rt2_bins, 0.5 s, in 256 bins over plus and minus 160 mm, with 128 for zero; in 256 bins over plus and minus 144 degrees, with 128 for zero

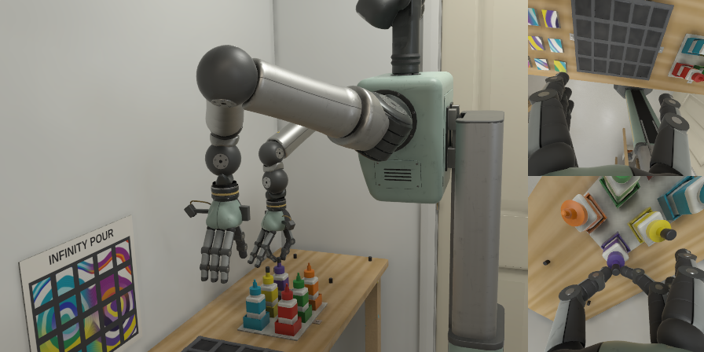R 459 -199 972, -1 1 -100, 59 80 0, 11, tips 0 -15 145, 23 87 141, 0 13 146, -23 84 143. L 392 275 1125, 0 0 -100, 0 -100 0, 126, tips 0 76 145, 23 -74 147, 0 -74 147, -23 -74 147. Base. Camera -159 1394 1575, 37 -91 -20, -93 -37 -4

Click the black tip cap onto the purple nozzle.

0 128 128 132 128 128 128 195 128 119 128 128 136 122 128 136 128 128 133 124 128 128 128 128 128 128 0 128 128 128 128 128 128 128 128 128 128 128 128 128 128 128
